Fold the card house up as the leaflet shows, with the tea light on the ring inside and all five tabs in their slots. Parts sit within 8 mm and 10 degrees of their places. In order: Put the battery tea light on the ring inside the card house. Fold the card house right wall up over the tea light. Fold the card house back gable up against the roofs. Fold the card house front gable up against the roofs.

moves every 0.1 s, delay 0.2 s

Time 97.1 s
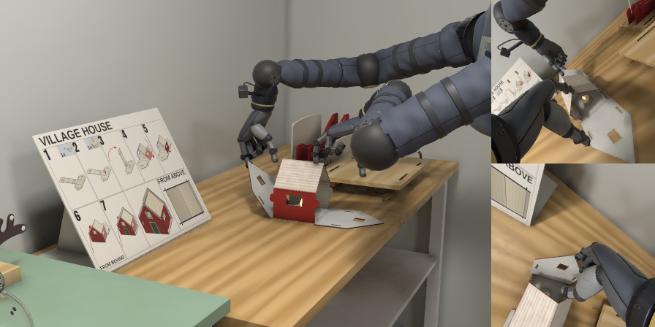C514 R508602680539588474426547549036t515512624i515583626m506544574r490540566l479539559e579548720 L553597655486599507582516445096t515513623i523401626m506393625r491459566l479461559e556566561

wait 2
Ri500498499 Lm503499500
Li498508502
Li498509502m503500500
Lm503500501
Li498508502
hold
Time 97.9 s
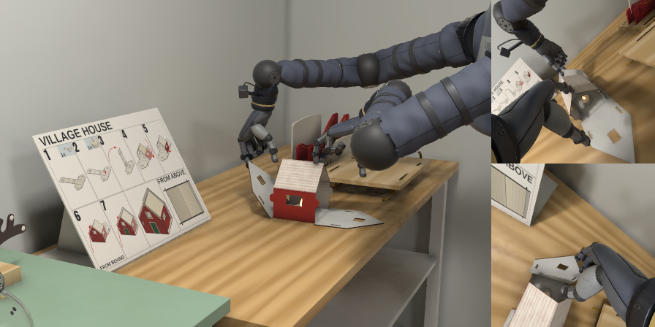C514 R508602680539588474426547549036t515512624i515582625m506544574r490540566l479539559e579548720 L553597655486599507582516445096t515513623i523401626m506393625r491459566l479461559e556566561

Li498507501
hold
Li498505501
hold
hold
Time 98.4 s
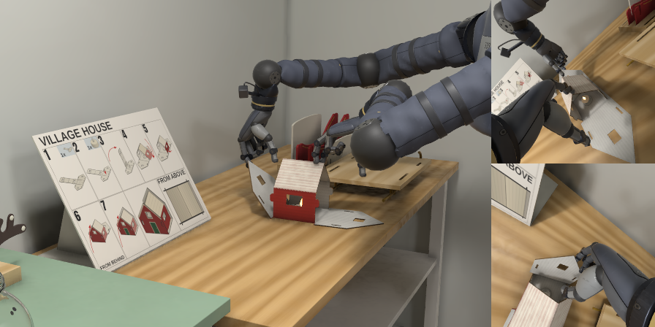C514 R508602680539588474426547549036t515512624i515582625m506544574r490540566l479539559e579548720 L553597655485599507582516445096t515513623i523401626m506393626r491459566l479461559e556566561

hold
Li498505501m503499500
Ri501499501
Li498504500
hold
Ri500498500 Li498503500
Li498505501m503500500
hold
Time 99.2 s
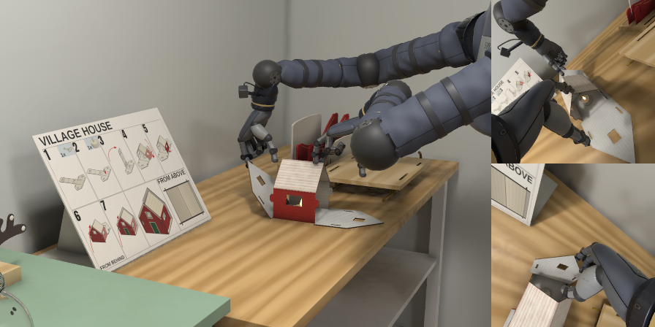C514 R508602680539588474426547549037t515512624i515583626m506544574r490540566l479539559e579548720 L553597655486599507582516445096t515513623i523400625m506393625r491459566l479461559e556566561

hold
Li498507502m503501500
Li498508502
hold
Ri500498499
Ri499498499
Li498506501
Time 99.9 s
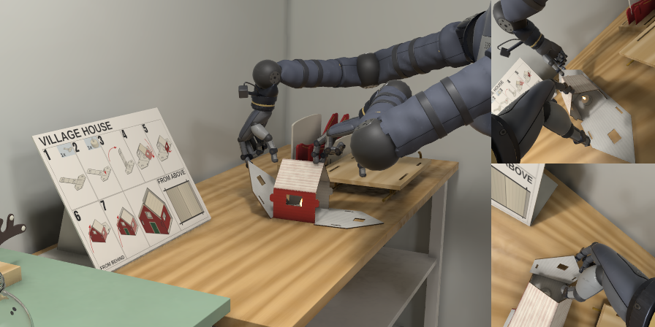C514 R508602680539588474426547549036t515512624i515582625m506544574r490540566l479539559e579548720 L553597655486599507582516445096t515513623i523401626m506394625r491459566l479461559e556566561

hold
hold
Li498505501m502500501
hold
hold
Ri501499500
Li497505501
hold
Ri500499501
hold
Li498505501m503501500
Ri500498500
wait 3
Ri500498499 Li498504500
hold
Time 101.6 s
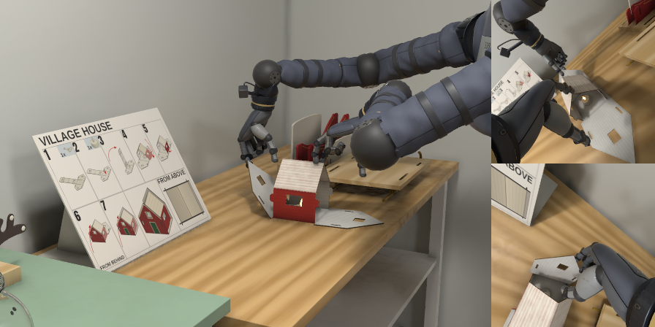C514 R508602680539588474426547549036t515512624i515583626m506544574r490540566l479539559e579548720 L553597655486599507582516445096t515513623i523401626m506393625r491459566l479461559e556566561

hold
Ri500498500 Li498506502
Li498508502
hold
Li498506501
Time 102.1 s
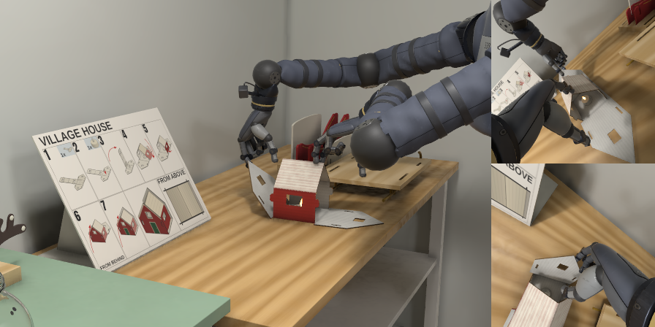C514 R508602680539588474426547549036t515512624i515582625m506544574r490540566l479539559e579548720 L553597655486599507582516445096t515513623i523401626m506393625r491459566l479461559e556566561

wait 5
Ri501499500
hold
Ri501499501
Ri500499501 Lm503500501
hold
hold
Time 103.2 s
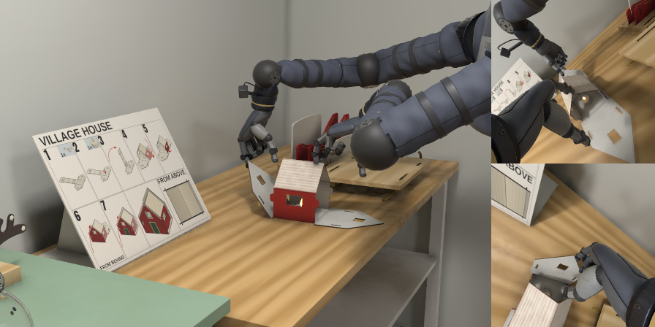C514 R508602680539588474426547549036t515512624i516583626m506544574r490540566l479539559e579548720 L553597655486599507582516445096t515513623i523402626m506394625r491459566l479461559e556566561

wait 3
Ri499498499
R503497498499500499500 Lm503501500
R512490494498499498500
R519484491498498497500i500498499 L499506500
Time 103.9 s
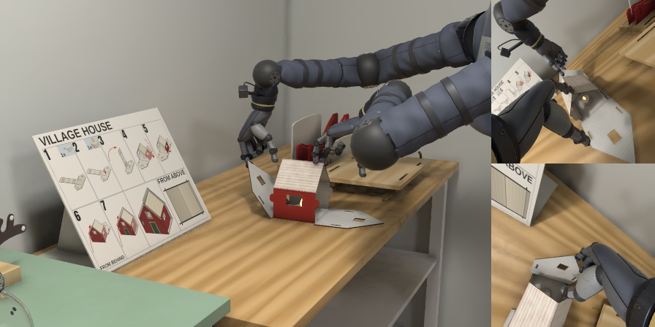C514 R508601680540588474427547549036t515512624i515583625m506544574r490540566l479539559e579547720 L553597655485599507582516445096t515513623i523401626m506394626r491459566l479461559e556566561

R522485490
R520489490499499498500i501497500
R518494491498500497500 L499506499
R515496493 Lm503500500
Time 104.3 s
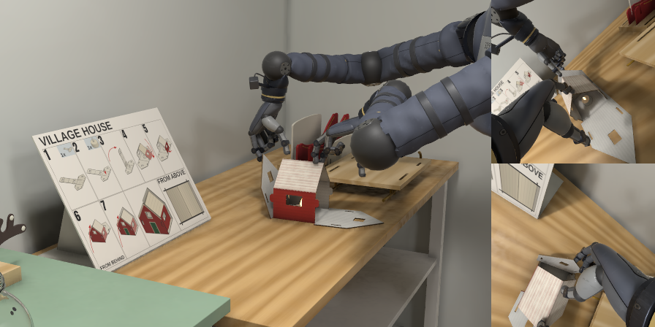C514 R517595676543586473427550546037t515512624i514583625m506544574r490540566l479539559e582546723 L553597655485599507582516445096t515513623i523402626m506394625r491459566l479461559e556566561

R511499495
R509500496i500497500
R508501497
R507502497
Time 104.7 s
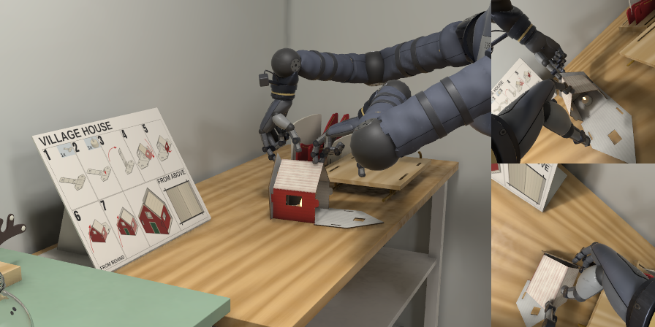C514 R523594673544585472428552546037t515512624i515583625m506544574r490540566l479539559e584547725 L553597655485599507582516445096t515513623i523401626m506394625r491459566l479461559e556566561

R507503497
R505503498
R503502498i501496501
R500502499i501495501
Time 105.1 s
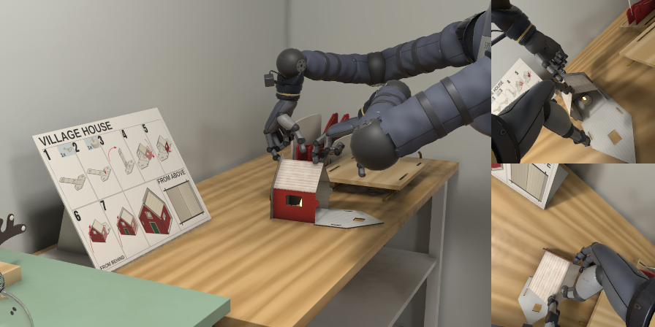C514 R525594672544585472428552546037t515512624i515584625m506544574r490540566l479539559e585547726 L553597655486599507582516444096t515513623i523402626m506394625r491459566l479461559e556566561

R495501502i501494501
R491500503e495496497 Lm503499501
R489500504i500496500e494494497 L499504499
R490501504i500500499e496498497 Li497506501
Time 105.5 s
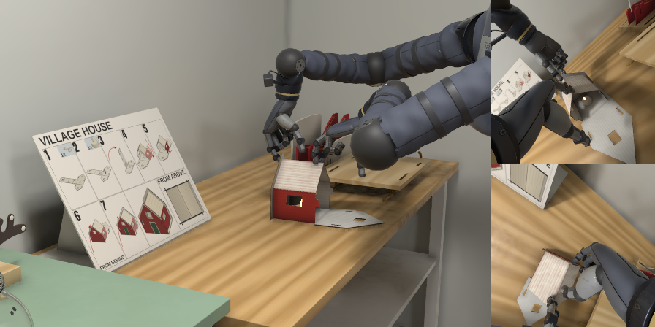C514 R524594673544585472428552546035t515512624i515580626m506544574r490540566l479539559e584547725 L553597655485599507582516444096t515513623i523402626m506394625r491459566l479461559e556565561

Ri500503499 L500504500m503499500
R498500501
hold
hold
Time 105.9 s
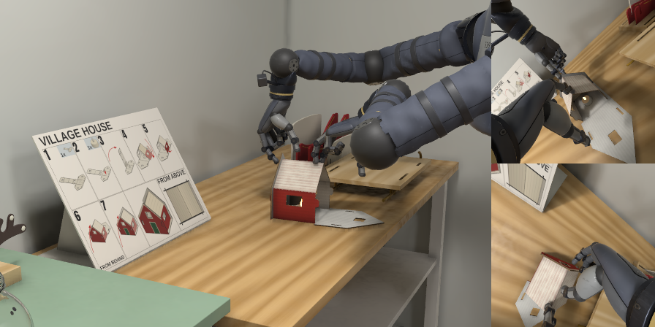C514 R521594674544585472428553546036t515512624i515581625m506544574r490540566l479539559e583546724 L553597655486599507582516445096t515513623i523402626m506394626r491459566l479461559e556565561

hold
hold
hold
Lm503498499
hold
hold
hold
hold
hold
Lm502499500
hold
hold
hold
hold
Li498506501
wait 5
Li498507501
hold
Lm502499501
hold
Li499507502m502498501
hold
Li499506501
R499501501
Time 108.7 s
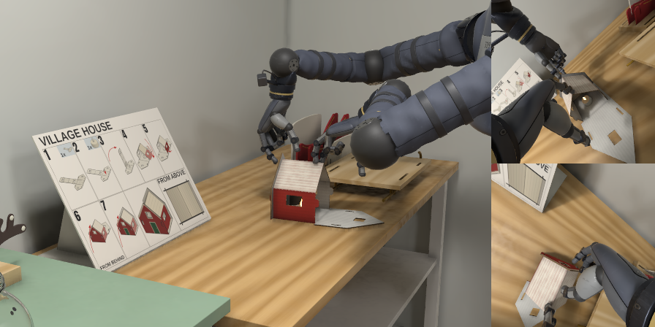C514 R521594674544585472428553546036t515512624i516582625m506544574r490540566l479539559e583546724 L553597655486599507582516445096t515513623i523402626m506394626r491459566l479461559e556565561

Li498504500
Lm502499499
R500500500
Li498505501m502499499
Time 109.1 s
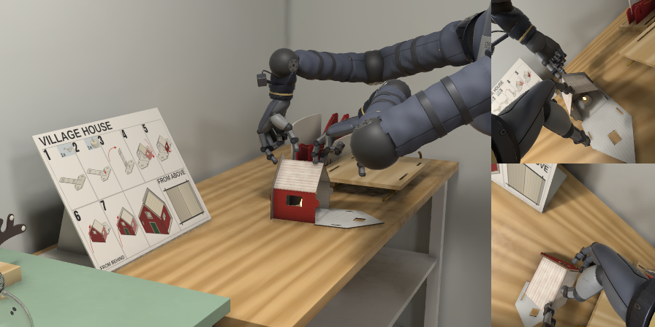C514 R521594674544585472428553546036t515512624i516582625m506544574r490540566l479539559e583546724 L553597655486599507582516445096t515513623i523402626m506393626r491459566l479461559e556565561

Li498506502
hold
Li498506501
L499504499i498505500
Li498503500
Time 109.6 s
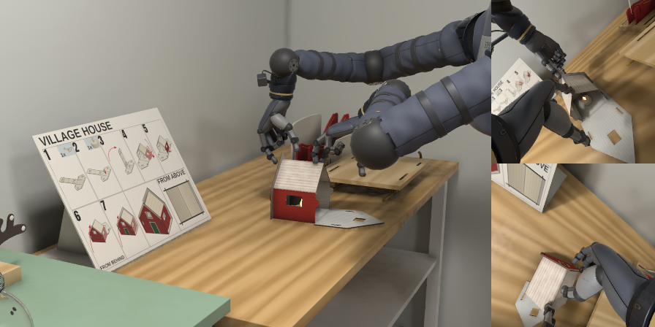C514 R521594674544585472428553546036t515512624i516582625m506544574r490540566l479539559e583546724 L553597655486599507582515444096t515513623i523402627m506393625r491459566l479461559e556565561

Li498502500
Li498503501
Lm502500501
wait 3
Li498503500
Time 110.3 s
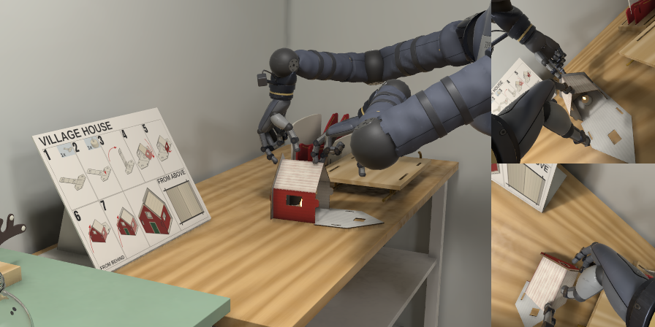C514 R521594674544585472428553546036t515512624i516582625m506544574r490540566l479539559e583546724 L553597655486599507582515444096t515513623i523402626m507393625r491459566l479461559e556565561

Li498502500
Lm501501500
hold
hold
hold
Li498503501
hold
hold
hold
hold
Li498502500
Lm501502501
Li499501500
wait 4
Li498502500
hold
hold
Li498504501
Li498503501
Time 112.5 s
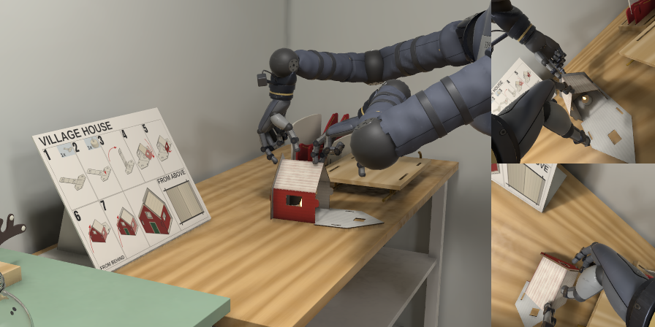C514 R521594674544585472428553546036t515512624i516582625m506544574r490540566l479539559e583546724 L553597655486599507582515444096t515513623i523401626m506394625r491459566l479461559e556565561

Li498504501m502502501
hold
hold
Li498504501m502502500
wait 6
Li498503500
Lm503501500
hold
Li498504501
Li497505501
hold
hold
hold
Li497505501
Li497506501
hold
hold
hold
hold
Li497507501
Lm503500500
Rt500503500i500497500
R498496501t500511500i500489500
R496491501500499500500t500512500i500488500 L500503499
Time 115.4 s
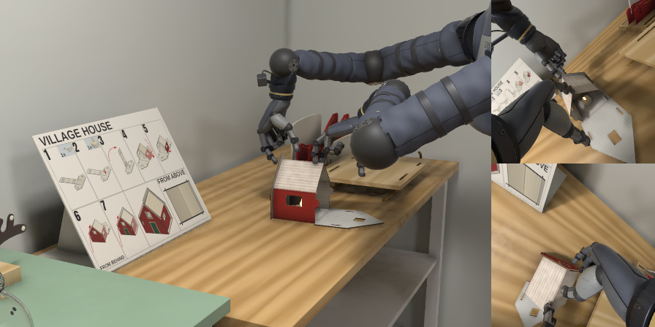C514 R521594674544585472428553546036t515512624i516582625m506544574r490540566l479539559e583546724 L553597655486599507582515444096t515513623i523402626m506394625r491459566l479461559e556565561

R496484500500494502500t500511500i500489500 L500498499
R497478499499489504500t500509500i500489500 L501493498e496494502
R499480498499485506500t500509500i500490500 L510490496e497494502
R501486497499483508500t500508500i500496500 L520488492i500495500m499499500
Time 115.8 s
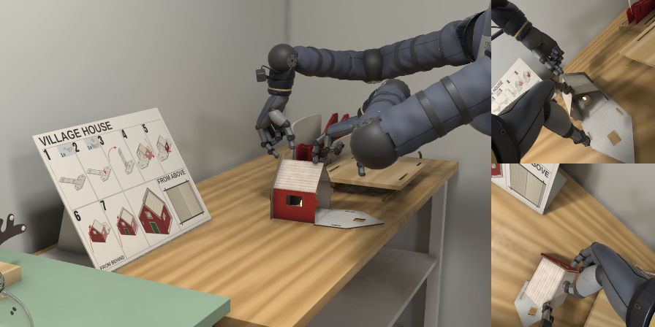C514 R520590674544586473426552543019t515523624i516570625m506544574r490540566l479539559e582544724 L553597655486599506582515444096t515513623i523404626m507395625r491459566l479461559e556565561

R503493496499483508500t500503500i500496500 L527492490501502500500i502488498m498499500
R503498497499483507500t500503500 L528498489502505501500i503488497
R502501497498482507500t500504499i501494499 L522504491504509503500i503492498m498500500
R501502497498482508500t500501500i500499500 L514508495506513504500m499500500
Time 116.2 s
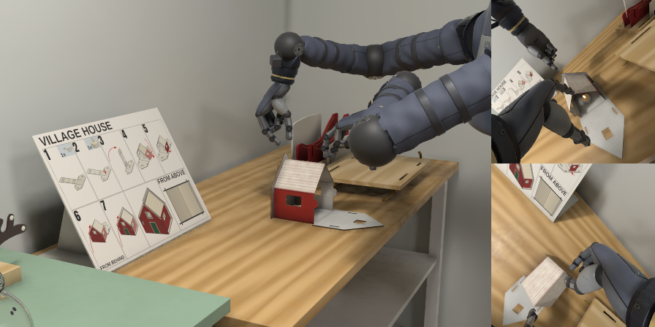C514 R520584674540590482413544523006t515532624i516562625m506544574r490540566l479539559e584542727 L560593652487599507581514444096t515513623i521402627m508394625r491459566l479461559e556564561

R502501498499483508500t500504499i501495499 L510510498507516505500e499500474
R503501498499483508500t499499501i499502501 L508510498507516505500
R503501498499483507500 L508509498507516505500
R503501497498482507500 L509510498507516504500
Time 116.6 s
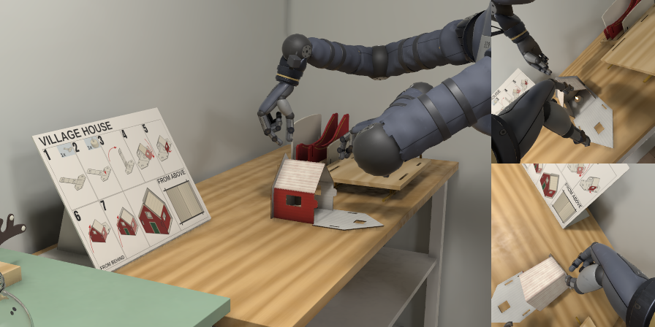C514 R520585673534594491406533498002t515534624i516558625m506544574r490540566l479539559e588543730 L567595650483597517569524431096t515513623i524395624m506394625r491459566l479461559e556566553

R502502498498482508500 L509510498507516504500
R502502498499483508500 L508510498507516505500
R504502498499483507500e510498507 L506516499506513504500e506501479
R504502498499483507500 L504523499505510503500e508506484
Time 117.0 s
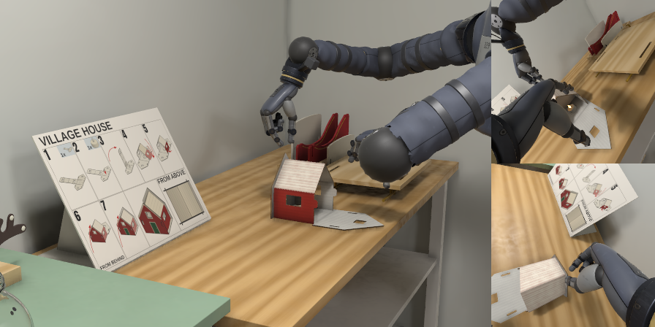C514 R521585672524597497407522471004t515533625i516560626m506544574r490540566l479539559e593544733 L571599650482593531549536420096t515513623i524394624m506394625r491459566l479461559e557566541

R504503498499482508500 L503526499503506501500e510510489
R505504498498482508500 L502524499501502500500e510512495
R506504498498483507500 L500515500
R506504499499483507500 L500506500
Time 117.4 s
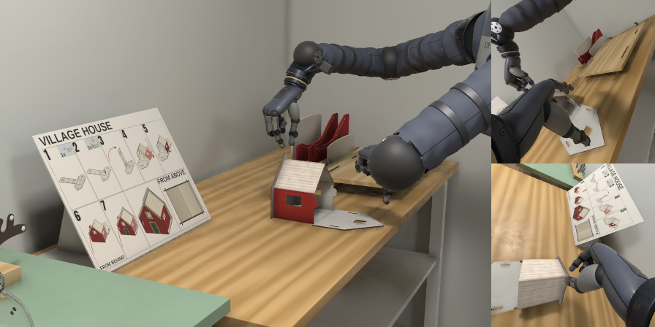C514 R522587671513599501416512447004t515533625i516560626m506544574r490540566l479539559e597544735 L573608650484590540534544417096t515513623i524394624m506394625r491459566l479461559e561569534

R505504499499485507500
R503503499499489505500
R502502499499494502500
hold
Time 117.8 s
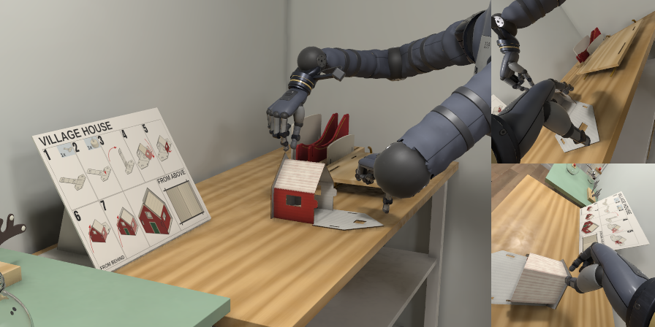C514 R524588671502600501431502428004t515533625i516560626m506544574r490540566l479539559e601545737 L573612650484590541534544417096t515513623i524394624m506394625r491459566l479461559e562571534

R500500500500500500500
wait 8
Li499500500m500502500
Li497500500m499519499
Li494500500m498544486
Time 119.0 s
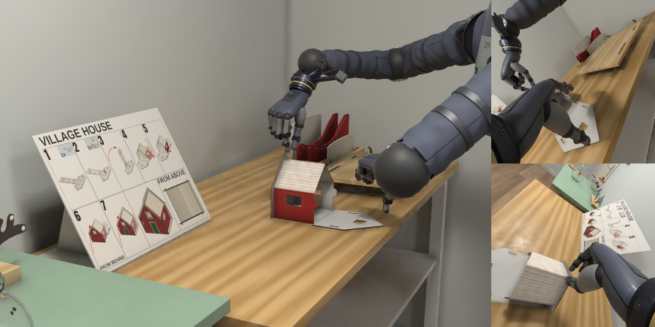C514 R524589671500600500434500424004t515533625i516560626m506544574r490540566l479539559e602545737 L573612650484590540534544417096t515513623i524394624m506394625r491459566l479461559e562571534

Li493500499m499556462
Li494500499m501543456
Li497500500m501520467
hold
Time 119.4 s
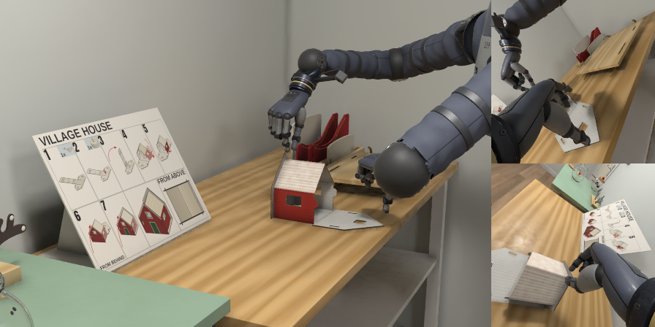C514 R524589671500600500434500424004t515533625i516560626m506544574r490540566l479539559e602545737 L573612650484590540534544417077t515513623i517395624m505446601r491459566l479461559e562571534

Lm501502493
Lm501500495
Lt500497501
R501501500500502500500 L500502498500501500500t500486502i500508502
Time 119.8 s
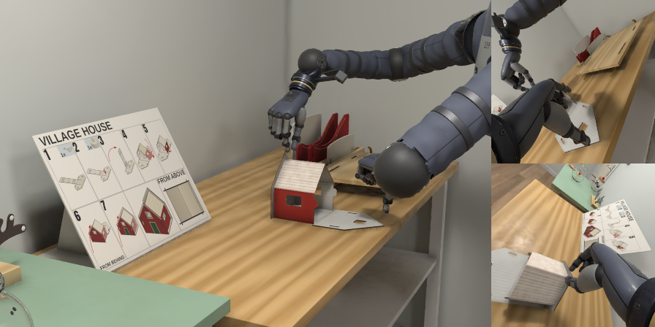C514 R524589671500600500434500424004t515533625i516560626m506544574r490540566l479539559e602545737 L573612650484590540534544417072t515513623i516394624m506457576r491459566l479461559e562571534

R503503500500505500500 L499504496500502500500t500484500i500511502
R504508499500507500500 L499506494500503500500t500486498i500512501
R503513499500507500500 L499506494500504500500t500491493i500512495
R502515500500504500500 L498506494500503500500t500492490i499510490
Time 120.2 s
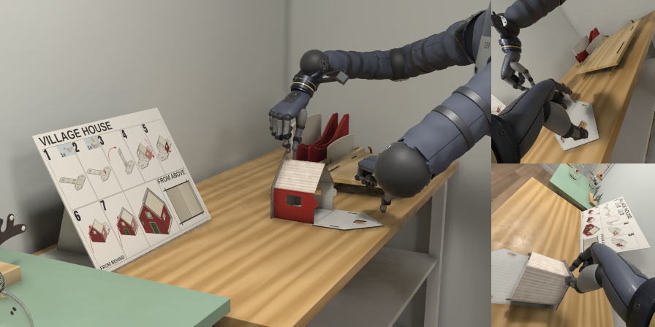C514 R525590671500600500431500428004t515533625i516560626m506544574r490540566l479539559e603545738 L573613649484590541532544416054t515499624i516404626m507457574r491459566l479461559e563570532

R501514500 L498506494500503500500t500497495i500509489
R501511501 L500506495500504500500t500496493
R500507500 L500506494500504500500t500497495
R500504500 L499505495t500492497i500505501m500500499r500500499l500500499
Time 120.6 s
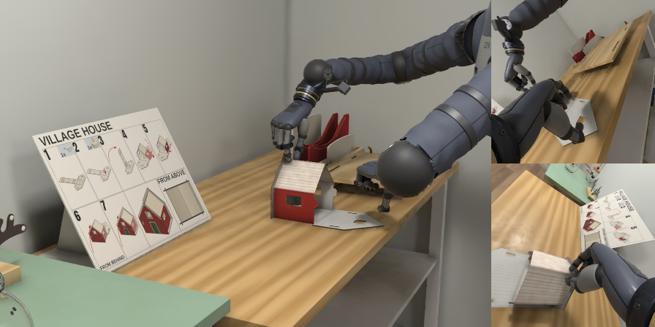C514 R526596670500600500427500431004t515533625i516560626m506544574r490540566l479539559e604547738 L572616646487590542528544414038t515490616i515417615m507457574r491459566l479461559e563569529

Lt500498497i500501498m499500500r499500500l500500501
Rt501501499 Lt500495499i500506499m500500499r500500499l500500499
Lt500491498i501510497m500500497r500500497l501500497
Ri500501499 Lt500489498i501512497r500500497l501500497
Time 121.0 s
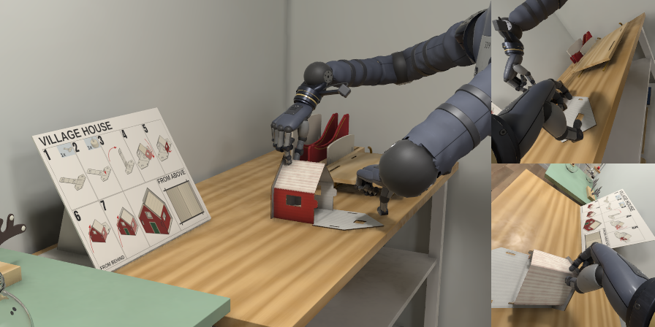C514 R526597670500600500427499431004t514533625i516560626m506544574r490540566l479539559e605547738 L572618645488590542525544414031t516484611i516421613m506457574r490459565l478461559e563569527

R499502501 Lt501492499i501507498m500500497r500500497l501499497
R498501502i500501500 Lt500506499i499493498m500500502r500500503l500500502
R496500502 Lt500512500i499488500m500500503r500500502
R495500503t501507498i501494498m500500499r500500499l500500499 Ll500501503
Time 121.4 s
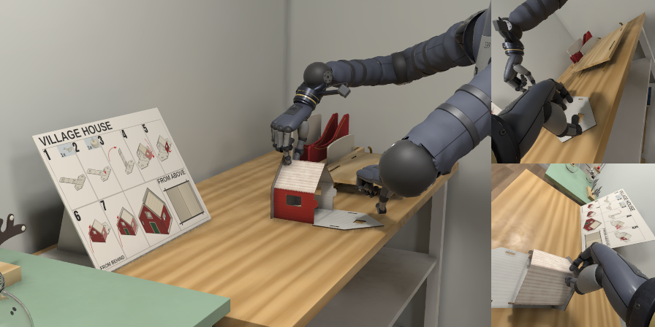C514 R526597670500600500427500431005t515533624i516560625m506544574r490540566l479539559e604547738 L572618645488590542525544414016t516475609i517432611m506456571r490460562l479460556e563569527

R494500503m500500497r500500497l500501498 L500503501r500500502
R494500503i501493498l501500497 L501508500501500500500l500500501
R494501503t500506499m500500497r500500497l501500497 L501511500
R495501503500501500500i500495499m500500497r500501498l500500498 L501512500501500500500
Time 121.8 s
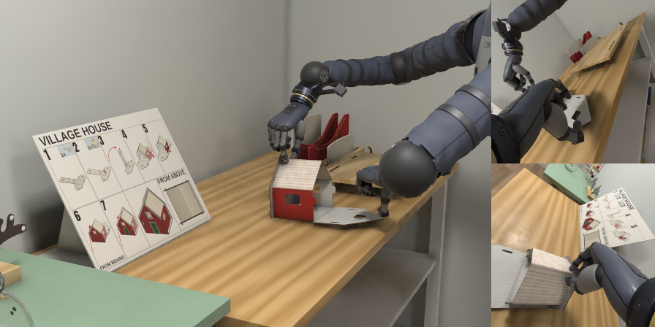C514 R524597672500600500427500431003t515534624i516559625m506544573r490540564l478539558e604547737 L572618645488590542525544414033t516487609i516420611m506456574r490460565l479461559e563569527

R497501502 L500512503
L499512507e503507507
Rm500500499r500500499 L498509511e499505511
Rm500500499l501501499 L497505514e497503514
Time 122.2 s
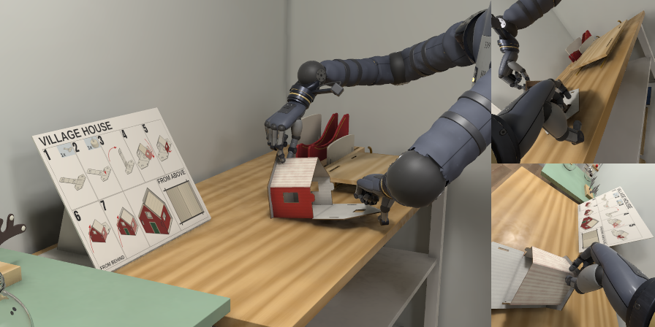C514 R522596673500600500427500432002t515534624i516559625m507544569r490541562l478539556e603548737 L573624646488589543525545414034t516487609i516420611m506456574r490460566l479461560e567573527

Rm500500498r500501498 L496498512e495499512
Rm500500497l500501498 L496491508e493495508
Rt501504499i501497499r499501498 L497485505e491491504
R502502499t501503499i500498499m500500499 L497481503e490488503
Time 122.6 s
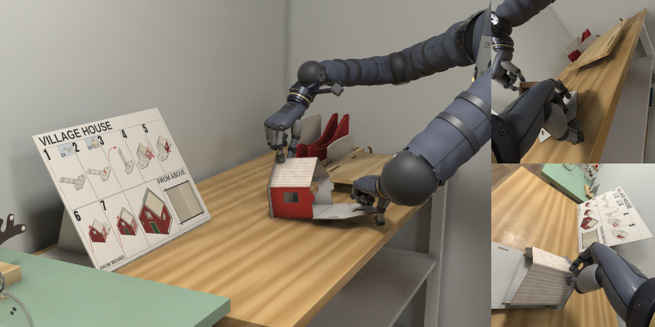C514 R522596673500600500427500432002t515534624i516559625m507544568r490542560l479540555e603547737 L571625651488589543525545414034t516487609i516420611m506456574r490460566l479461560e566574532

R503502498t501502499m500500501r500499500 L495480503e489486502
R505502497i500498500r500499501l501500501 L493478504e487484503
R507502496t502504499i501495499 L490477505t499499500e486482505
R507503496t502505499 L488478506e486481506
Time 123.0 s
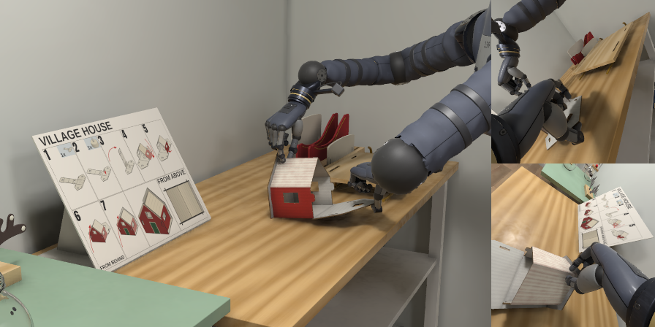C514 R523596672499600500427500432003t514534624i516560625m507544567r490541559l478541554e603547737 L569615653488589543525545414034t516487610i516420611m506456574r490460566l479461560e560568534

R507503496i501494498 L485479508501500501500e487481507
R508504496t502506499m500500499r500501499l500500499 L482480510502501501500e489483507
R506504497 L485485508e492487505
L493493503501500500500e497494502
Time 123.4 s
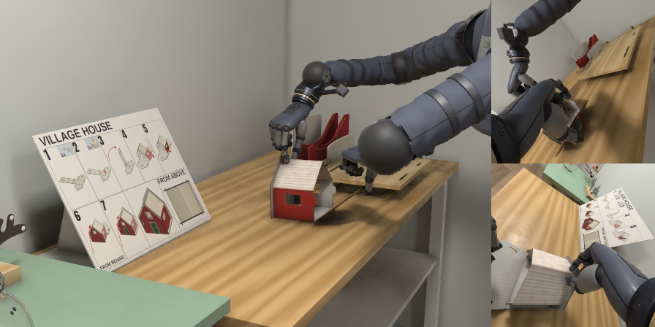C514 R525597671499600500427499432003t515534624i516559625m507544567r490541560l479541554e605547738 L563606656487589545525546415034t515487610i516420611m506456574r490460566l479461560e555560537

Rm500500499r500500499l500500499 Lt499499499e500499500
Rt502505499i501496499
Rt501504499i500497499 L500500500
Rt501503499l501500500 L493495504501500500500
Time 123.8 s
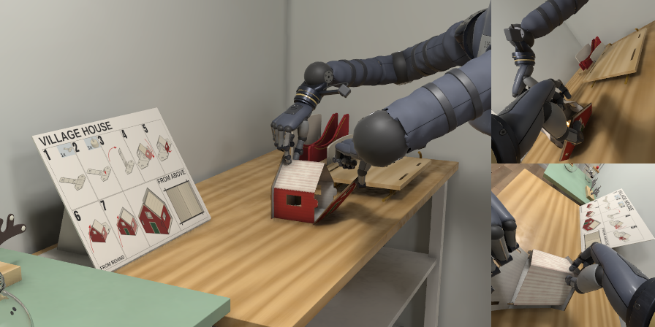C514 R526597670499600500427499432003t515534624i516559625m507544566r490542559l478541553e605547738 L561604657487588545525547415034t515487610i516420611m506456574r490460566l479461560e554558537

R501504500i500498499m500500501r500500501l501500501 L484488509502500501500
Rt501502499m500500502l501500502 L478485511504500502500
R501505500t502504499i501497499 L478486511506500502500t500499500
Rt502506499i501494499m499500500l500500501 L480491509506500501500
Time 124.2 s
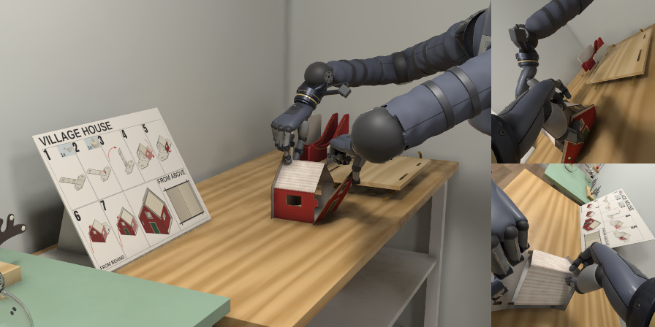C514 R526597670499600500427499432003t514534624i516559625m507544566r490542559l479541553e605547738 L557601659486587548524550417034t515487609i516420611m506456574r490460566l479461560e553557538

Rt501506499 L482494508505500501500
L485497507504500501500
Rt501506498m500500501 L489499506503500501500
Rm500500501 L491500505502500501500
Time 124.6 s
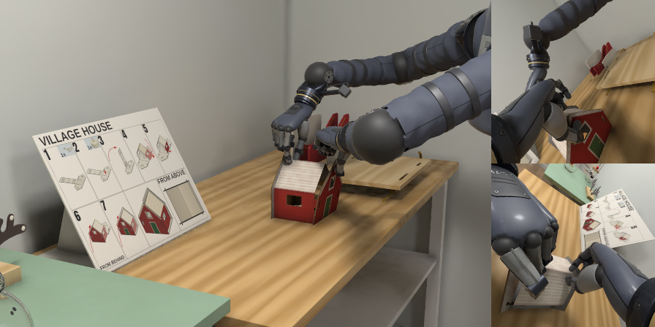C514 R526597670499600500427499432003t514534624i516559625m506544567r490542560l478541555e605547738 L548597664484582555523557421033t515486609i516420611m506456574r490460566l479461560e553558539

Rm500500499r500500499l500500499 L492501504
Rt501505499i500496499 L493502503t499500500
Rt501503499i500497499m500500499 L493502503
Ri500498499m500500501r500500501l501500500 L494502503
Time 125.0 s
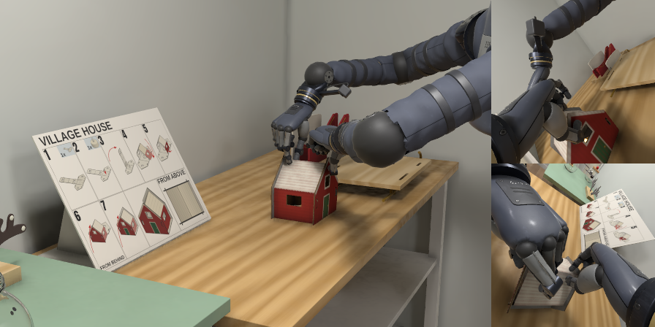C514 R526597670499600500427499432003t514534624i516559625m506544566r490542559l478541554e605547738 L545597666484581556522559422033t517486609i516420611m506456574r490460566l479461560e554559541

Rt501502500i500499500m500500502l501500501
Rr500500502 L501501499t497500500
Rt502506499i501494499 L505500497
Ri501494498m500500499r500500499l500500499 L509500495
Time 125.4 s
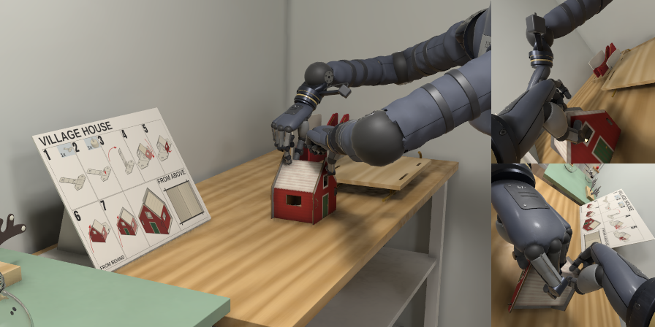C514 R526597670499600500427499432003t514533624i516559625m506544568r490541560l479541554e605547738 L544597666484581556523559422033t517487609i516420611m506456574r490460566l479461560e553559541

R501503501t501505499i500496499 L509500495499500499500
Rt501503499i500498499 L506501497498500499500t501500501
R500503501i500499499m500500501r500500501l500500501 L503501499
Rt501501500 L501500500t501500500
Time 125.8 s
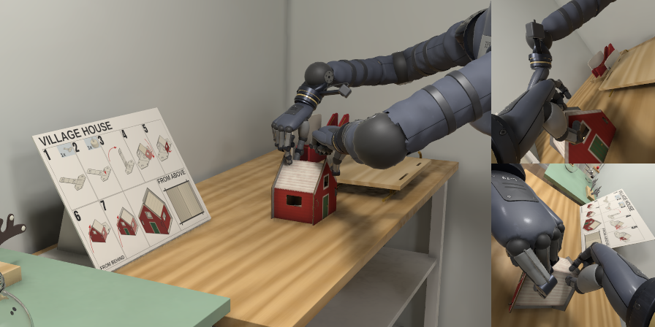C514 R526597670499600500427499432003t514534624i516559625m506544567r490541560l479541554e605547738 L547597664484582556523558422033t514486609i516420611m506456574r490460566l479461560e554560539

Rm500499503r500499502l500499502
Rt501505499i500496499m500499502
Rt502507498i501494499m500500499r499500500l501500500
Rt501505499i500496499r500501499 L500499500t500503505i500495507
R500502501t500501500i500499500m500500499l500500499 L501495498t500508512i499490514e497494498
R500500501t500498500i500501499m500500501r501500500 L503489494t498513514i500487513e496490494
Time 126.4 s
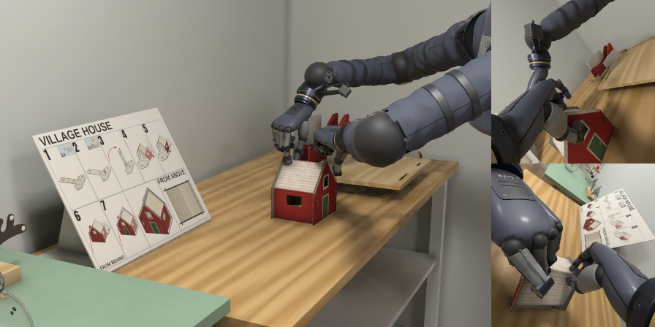C514 R526597670500600500427499432003t514534624i516559625m506544569r490541561l479540555e605547738 L548597664484582555523557421033t515487609i516420611m506456574r490460566l479461560e554559539

R500497501t500497500i500503500 L504482488t501511510e496486488
R500492500t500495500i500504500l500500501 L505477483i500497502e496481483
R501483499t500493500i499506500m500500501r500500501 L503475477e497478477
R501475501t500486500i499515500m500500502r499500502l500500502 L500476473e499476473
